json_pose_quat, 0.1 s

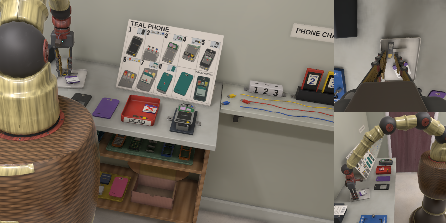R 741 233 30, 1 0 -100, 27 -96 0, 26. Base. Camera -696 -459 831, 84 12 -53, 20 -98 9
{"arm": {"position": [0.741, 0.233, 0.030], "rotation": [0.001, -0.991, -0.136, -0.005], "gripper": 0.026}, "base": [0.000, 0.000, 0.000]}

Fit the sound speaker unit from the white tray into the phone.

{"arm": {"position": [0.741, 0.233, 0.027]}}
